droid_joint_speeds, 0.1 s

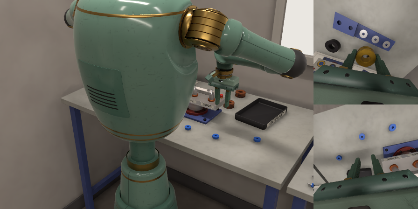R joints 60 40 -89 116 91 -100 108, 340 -148 144, 0 0 -100, 0 100 0, 32. L joints 60 63 -88 92 94 -76 65, 406 396 103, 0 1 -100, -19 98 1, 51. Torso joints 500. Base. Camera -816 -721 798, 70 55 -46, 61 -79 -3

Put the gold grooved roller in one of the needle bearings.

[-0.34, 0.44, -0.06, 0.26, -0.47, 0.30, -0.20, 0.71, 0.22, -0.27, -0.03, 0.46, -0.01, -0.48, 0.79, 0.62, 0.000, 0.000, 0.000, 0.00]
